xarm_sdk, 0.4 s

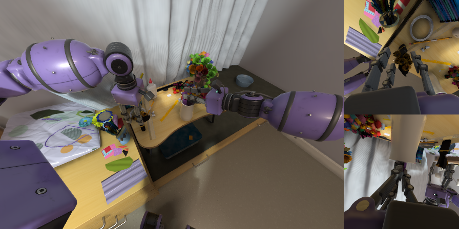R 622 62 876, 32 89 -32, -93 36 6, 4. L 479 259 843, 2 5 -100, 99 12 2, 54. Camera 205 21 1245, 61 17 -77, 27 -96 0
right.set_servo_cartesian([622.4, 62.3, 876.2, 168.8, 71.0, -121.8])
right.set_gripper_position(28)
left.set_servo_cartesian([478.9, 259.0, 843.4, 178.7, -2.6, 97.2])
left.set_gripper_position(359)

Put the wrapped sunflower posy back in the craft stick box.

right.set_servo_cartesian([622.0, 62.1, 876.3, 168.5, 71.0, -122.0])
right.set_gripper_position(121)
left.set_servo_cartesian([478.8, 258.8, 843.4, 178.7, -2.6, 97.2])
left.set_gripper_position(259)
